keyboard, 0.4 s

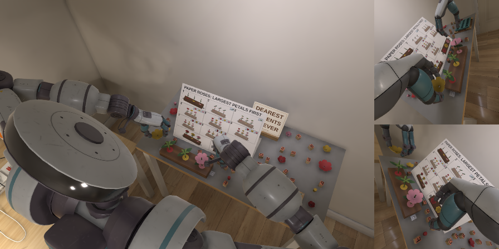R 69 1055 547, 0 100 0, -12 0 99, 60, tips 21 17 154, 34 98 155, 9 98 154. L -226 1061 687, 3 100 1, -98 3 -18, 50, tips 22 -23 154, 34 -94 155, 9 -94 155. Base. Camera 1200, -6 82 57, 100 8 0

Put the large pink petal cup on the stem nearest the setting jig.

R> d109 f9 s14 e4 L> d88 r25 s56 x1
